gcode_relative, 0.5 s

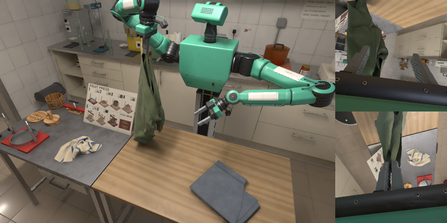R 491 -194 662, -1 -13 -99, 100 -3 0, 3. L 446 77 317, 41 -71 -57, 86 50 -1, 78. Camera 1311 291 985, -74 -34 -58, -41 91 0

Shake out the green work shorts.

T1 G91 G1 X0.0 Y0.0 Z0.0 A0.0 B0.0 C0.0 S4.9
